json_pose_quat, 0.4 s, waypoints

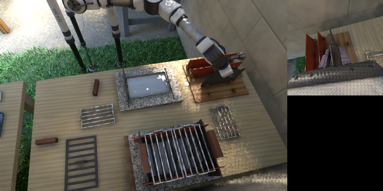R 659 679 122, 0 69 -72, 100 0 0, 30. Base. Camera 1037 148 824, -42 11 -90, 19 98 3
{"arm": {"position": [0.659, 0.679, 0.122], "rotation": [0.264, -0.658, -0.655, -0.261], "gripper": 0.030}, "base": [0.000, 0.000, 0.000]}

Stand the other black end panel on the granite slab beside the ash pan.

{"arm": {"position": [0.658, 0.679, 0.122], "gripper": 0.000}}
